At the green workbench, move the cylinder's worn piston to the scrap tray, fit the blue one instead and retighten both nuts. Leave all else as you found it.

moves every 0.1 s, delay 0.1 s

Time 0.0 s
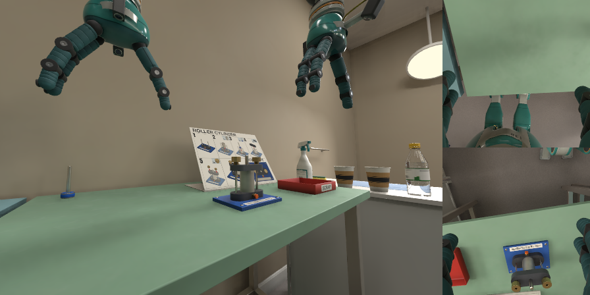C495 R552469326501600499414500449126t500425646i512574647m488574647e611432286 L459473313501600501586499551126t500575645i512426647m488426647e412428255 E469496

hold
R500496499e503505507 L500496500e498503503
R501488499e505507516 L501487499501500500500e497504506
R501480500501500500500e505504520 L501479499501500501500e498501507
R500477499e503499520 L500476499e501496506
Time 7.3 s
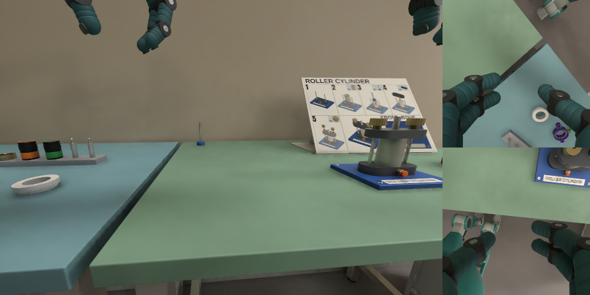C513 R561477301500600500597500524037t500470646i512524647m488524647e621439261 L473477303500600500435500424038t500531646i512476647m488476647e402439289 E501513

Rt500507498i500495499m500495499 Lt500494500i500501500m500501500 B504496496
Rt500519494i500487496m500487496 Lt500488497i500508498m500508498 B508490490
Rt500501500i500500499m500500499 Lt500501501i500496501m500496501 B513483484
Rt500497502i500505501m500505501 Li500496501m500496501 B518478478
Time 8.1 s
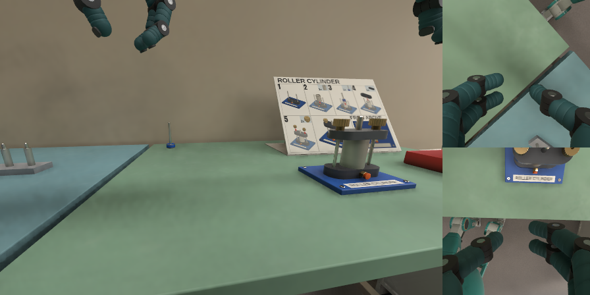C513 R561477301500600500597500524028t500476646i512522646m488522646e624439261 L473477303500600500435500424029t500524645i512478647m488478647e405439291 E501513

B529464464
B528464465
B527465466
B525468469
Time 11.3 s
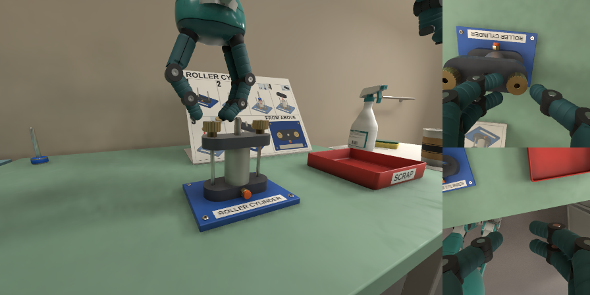C513 R561477301500600500597500524029t500476646i512522646m488522646e621439261 L497500309500600500409500459029t500524645i512478647m488478647e423452301 E501513

L500504500
hold
hold
Lt500497500i500504500m500504500
Lt500496500i500505500m500505500
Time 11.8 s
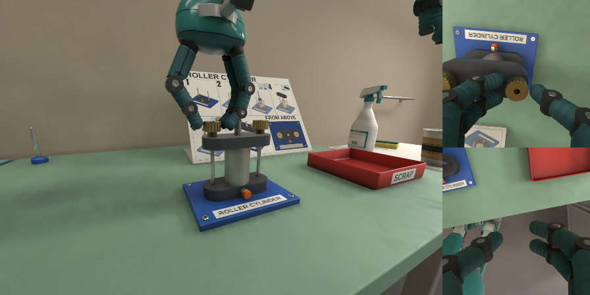C513 R561477301500600500597500524029t500476646i512522646m488522646e621439261 L497502309500600500409500459029t500524645i512478647m488478647e423453301 E501513

Li500505500m500505500
Lt500496500i500505500m500505500
Lt500498499i500502499m500502499
Lt500492497i500505498m500505498
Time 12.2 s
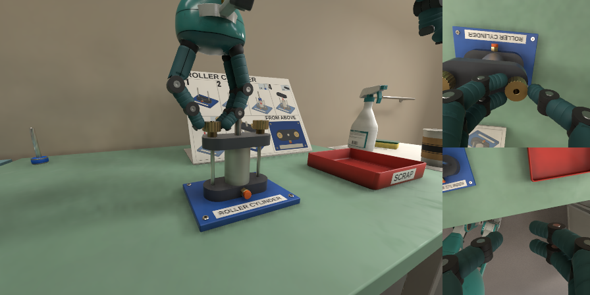C513 R561477301500600500597500524029t500476646i512522646m488522646e621439261 L497502309500600500409500459020t500520645i512484647m488484647e423453301 E501513

Lt500484493i500511495m500511495
Lt500481491i500513494m500513494
L501500501500496500500t500482492i500512495m500512495
L501499501500476500500t500481492i500513495m500513495
L501499500501454500500i500512496
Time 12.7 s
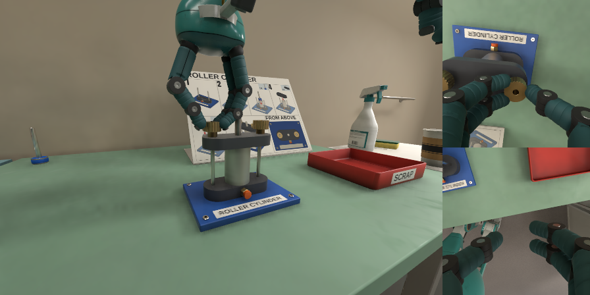C513 R561477301500600500597500524029t500476646i512522646m488522646e621439261 L497502309500600500416500446015t500518644i512486645m488486645e423453301 E501513

L501499501501444500500e499491498
L500499501501441500500
L500499501501441500500
L500499501500441500500e500489497
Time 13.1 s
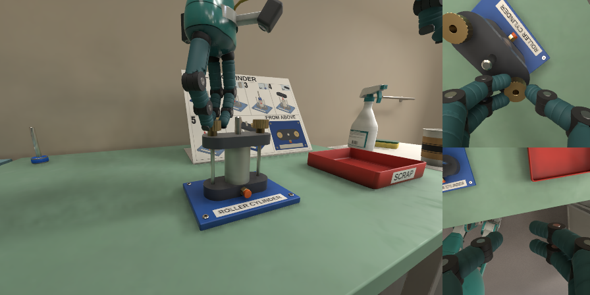C513 R561476301500600500597500524029t500476646i512522646m488522646e621439261 L497502309500600500475500403015t500518644i512486645m488486645e423450301 E501513

L500499501500441500500
L500499501501441500500
L500499500501441500500e499490497
L500499500500442500500
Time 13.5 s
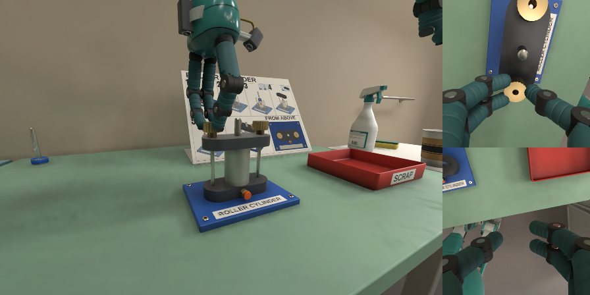C513 R561477301500600500597500524029t500476646i512522646m488522646e621439261 L497502309500600500567500426015t500517644i512486645m488485645e423445299 E501513

L500499500500442500500
L500499500501441500500e501489497
L500499500501441500500
L500499500500442500500e503488496
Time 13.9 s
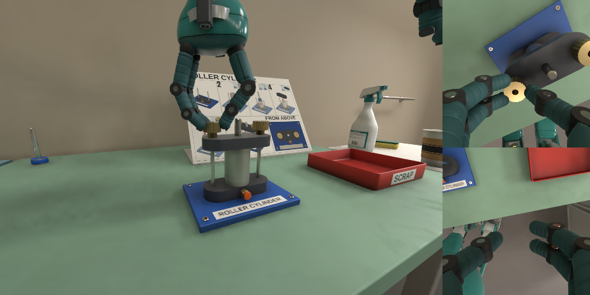C513 R561477301500600500597500524029t500476646i512522646m488522646e621439261 L497503309500600501600500493015t500517644i512486646m488485645e423443298 E501513

L500499500500442500500
L500499500500442500500
L500499500500442500500e502487495
L500499500500441500500
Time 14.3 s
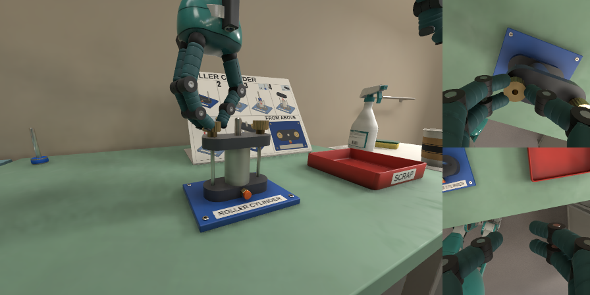C513 R561477301500600500597500524029t500476646i512522646m488522646e621439261 L497502309500600500570500571015t500517644i512486646m488485645e423438297 E501513

L500499499501441500500
L500499499501442500500e504486494
L501499499500442500500
L501499499500442500500
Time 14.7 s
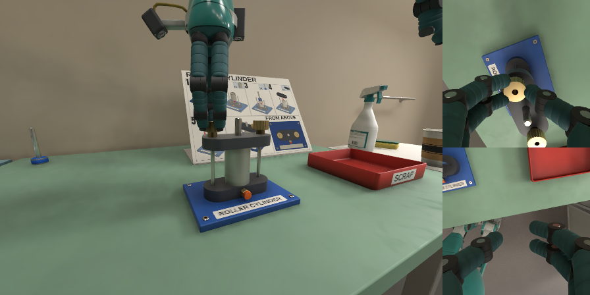C513 R561477301500600500597500524029t500476646i512522646m488522646e621439261 L497502309500600500480500598015t500517644i512486646m488485645e425430294 E501513

L501499499500442500500
L501499500500445500500e506486493
L501499500500465500500
hold
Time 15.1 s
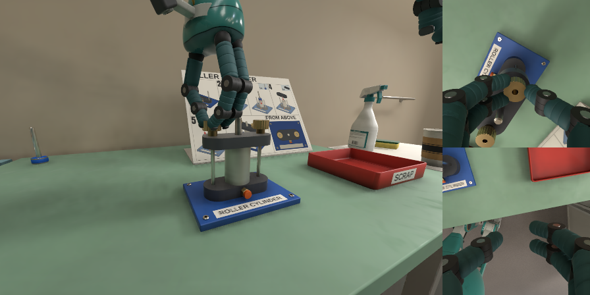C513 R561476301500600500597500524029t500476646i512522646m488522646e621439261 L497502309500600500420500559015t500517644i512486646m488485645e426425291 E501513

hold
hold
Lt500491497i500507498m500507498
L501498500500503500500t500501500i500501500m500501500
L501497500500517500500t500501500i500499500m500499500
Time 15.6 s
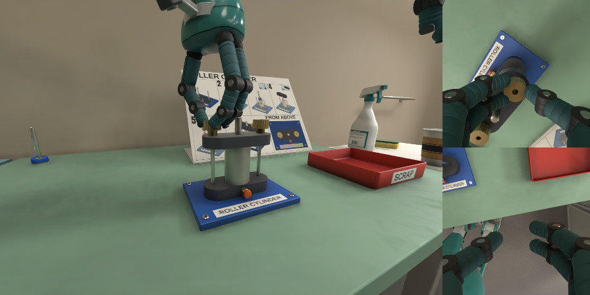C513 R561476301500600500597500524029t500476646i512522646m488522646e621439261 L497502309500600500419500558016t500518645i512486646m488485646e426425291 E501513

L501497500500534500500t500501500i500498500m500498500
L500497500500547500500t500500499
L500498501500556500500
L500499501500559500500e497512506
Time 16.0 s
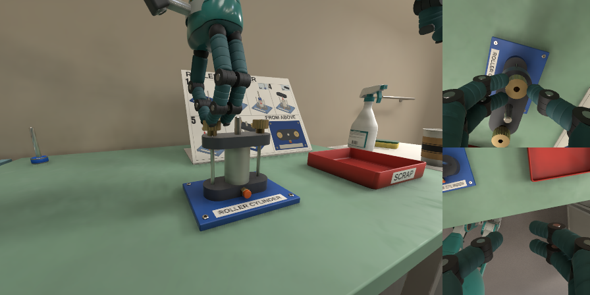C513 R561476301500600500597500524029t500476646i512522646m488522646e621439261 L497501309500600500451500587020t500520645i512484646m488483646e425428293 E501513

L500500500500560500500i500498500m500498500
L501500499499560500500t500499501i500497500
L501501500499560500500t500500501m500498500e498512505
L500500501500560500500t500501501i500498500m500498500
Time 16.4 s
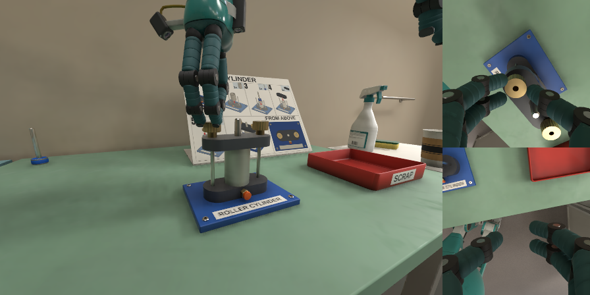C513 R561477301500600500597500524029t500476646i512522646m488522646e621439261 L497501309500600500548500588021t500520645i512481646m488482646e424435296 E501513

L500500500500560500500i500498500
L500500499500560500500t500502500
L500500500500560500500e497509503
L500500500499560500500t500501500m500499500
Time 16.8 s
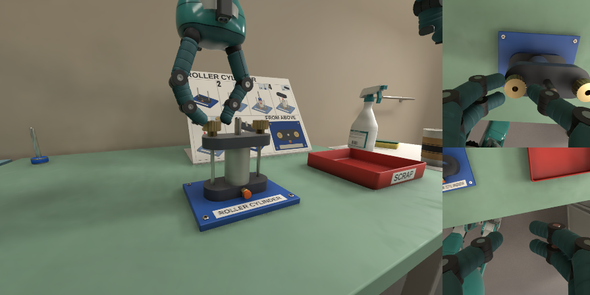C513 R561477301500600500597500524029t500476646i512522646m488522646e621439261 L497500309500600500596500528024t500521645i512480646m488480646e423439297 E501513

L500500500499560500500
L500501500499560500500
L500500500500560500500e499507502
L500500500500560500500
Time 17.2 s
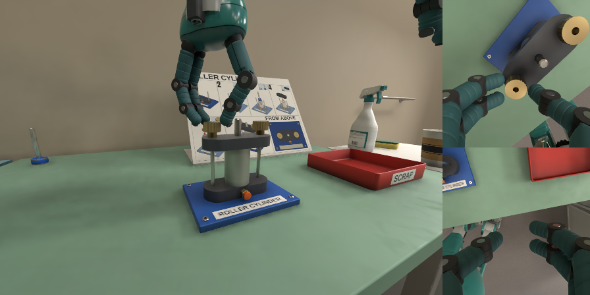C513 R561477301500600500597500524029t500476646i512522646m488522646e621439261 L497501309500600500575500434026t500522645i512479646m488479646e423445299 E501513

L500500499499560500500
L500501499499560500500
L500500501500560500500
L500500500500560500500e500507502
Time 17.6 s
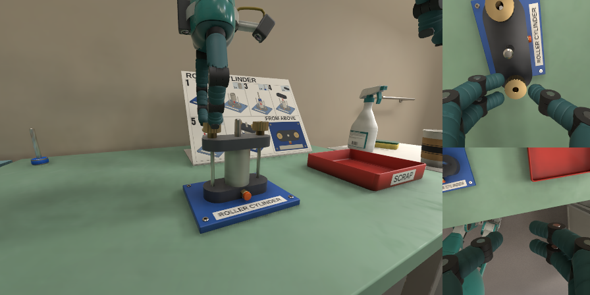C513 R561477301500600500597500524029t500476646i512522646m488522646e621439261 L497501309500600500506500400026t500522645i512479646m488479646e423449300 E501513

L500500500499560500500
L500502500499560500500
L500504501500556500500
L500504500500535500500
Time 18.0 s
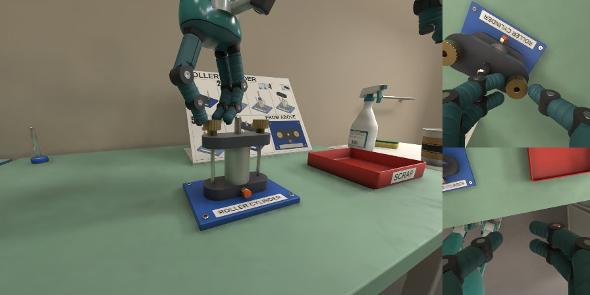C513 R561476301499600500597500524029t500476646i512522646m488522646e621439261 L497501309500600500419500441026t500522645i512479646m488479646e423453301 E501513

hold
L500500500500502500500
hold
hold
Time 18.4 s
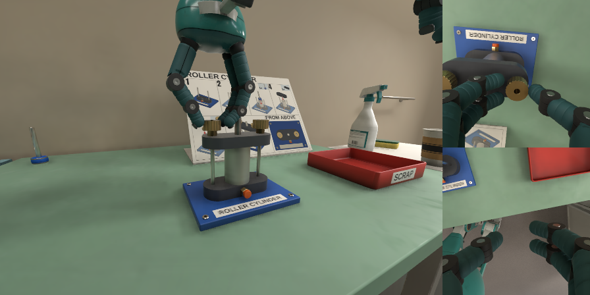C513 R561476301500600500597500524029t500476646i512522646m488522646e621439261 L497502309500600500409500459026t500522645i512479646m488479646e423454302 E501513

Lt500497500i500503500m500503500
Lt500496500i500504500
Lt500501500i500504500m500504500
Li500504500m500504500
Lt500499500i500500501m500501500
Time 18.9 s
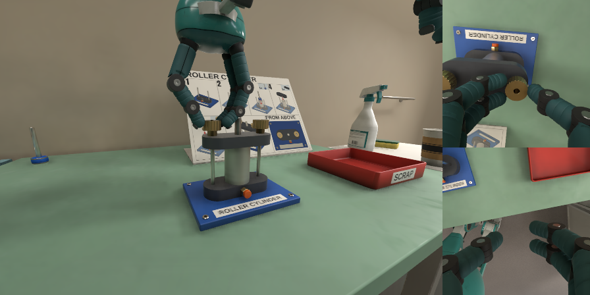C513 R561476301500600500597500524029t500476646i512522646m488522646e621439261 L497502309500600500409500459022t500522645i512483646m488483646e423454302 E501513

Lt500493498i500502499m500502499
Lt500486496i500508497m500507498
Lt500479491i500514494m500512495
L501500500500496500500t500480491i500514494m500512495e500496499
L501500501500476500500t500480491i500514494m500513495e498492498
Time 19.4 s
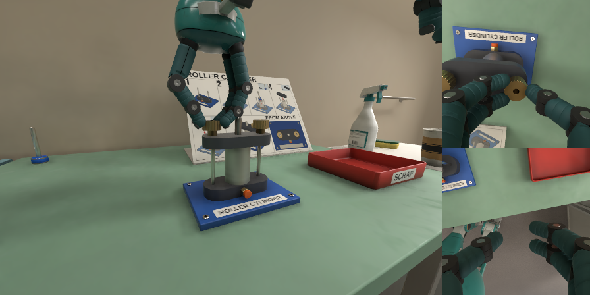C513 R561476301500600500597500524029t500476646i512522646m488522646e621439261 L497502309500600500409500459016t500518645i512485646m488486645e423454302 E501513

L500500501500454500500i500513495
L500500501500443500500
L500500501501441500500
L500500501501441500500
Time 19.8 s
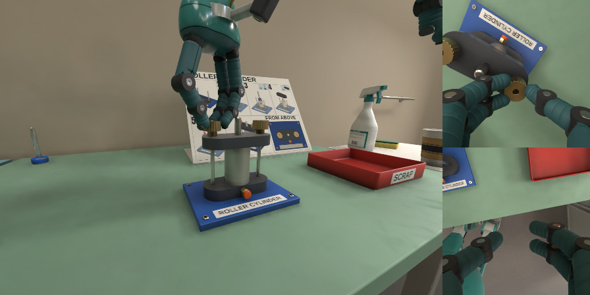C513 R561477301500600500597500524029t500476646i512522646m488522646e621439261 L497502309500600500445500417015t500518644i512486645m488486645e423451301 E501513

L500500501500441500500e499489497
L500500501500441500500
L500500501501441500500
L500500501501442500500
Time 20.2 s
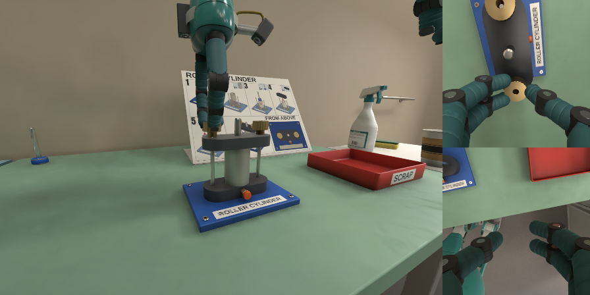C513 R561477301500600500597500524029t500476646i512522646m488522646e621439261 L497502309500600500540500408015t500518644i512486645m488486645e423447300 E501513

L500500500500442500500e501489497
L500500500500442500500
L500500501500441500500
L500500500501441500500
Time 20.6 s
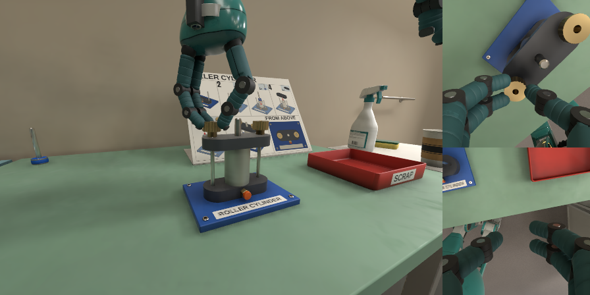C513 R561477301500600500597500524029t500476646i512522646m488522646e621439261 L497502309500600500596500471015t500517644i512486645m488486645e423443298 E501513

L500500500501442501500e502488496
L500500500500442500500
L500500500500441500500
L500500500500442500500e501487495
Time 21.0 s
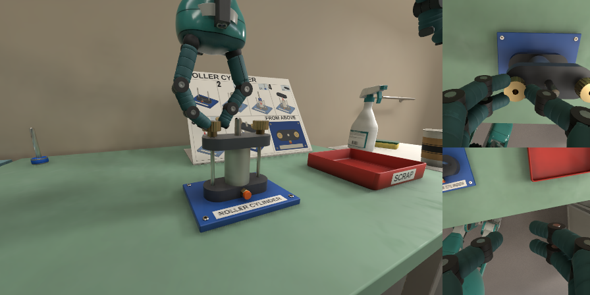C513 R561477301500600500597500524029t500476646i512522646m488522646e621439261 L497502309500600500589500545014t500517644i512486645m488486645e423439297 E501513

L500500500500442500500
L500499500501442500500
L500500500501441501500
L500500500500441501500
